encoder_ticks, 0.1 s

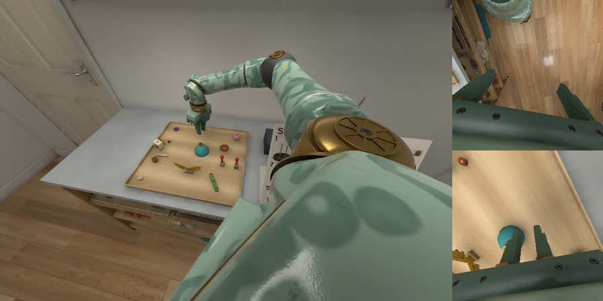R joints 99 60 -112 79 -108 78 -6, 523 -446 85, 6 0 -100, 3 -100 0, 23. L joints 141 62 -111 128 154 -114 100, 349 264 326, 0 0 -100, 0 100 0, 110. Torso joints 336. Base. Head -55 48. Camera 112 -65 551, 38 -55 -74, -82 -57 0
3171,2733,770,2943,818,2939,1978,23,3651,2758,786,3499,3804,749,3184,110,336,0,0,2048,1423,2595

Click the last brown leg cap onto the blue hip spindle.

3127,2618,805,2833,833,2895,2017,23,3651,2758,786,3499,3804,750,3184,110,336,0,0,2048,1423,2595
